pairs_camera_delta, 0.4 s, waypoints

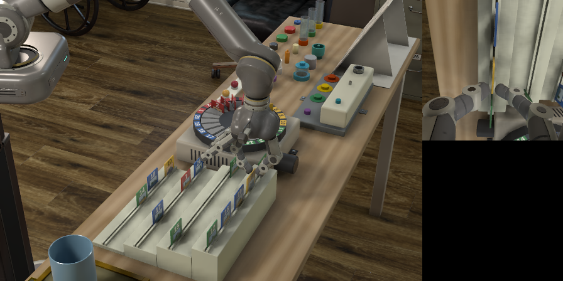R 107 65 1665, 0 84 54, -90 -23 37, 7, tips 0 -17 175, 30 125 157, 0 14 178, -30 125 157. Base. Camera 1104, 0 -84 -54

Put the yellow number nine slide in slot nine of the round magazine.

position x=+0 y=+1 z=+1 rotation rx=+0.0 ry=+0.0 rz=-0.1 grip=-7 thumb thumb_x=+0 thumb_y=+5 thumb_z=+0 index index_x=+0 index_y=+0 index_z=+0 middle middle_x=+0 middle_y=-8 middle_z=+0 ring ring_x=+0 ring_y=+0 ring_z=+0 | base forward=+0 left=+0 turn_left=+0.0
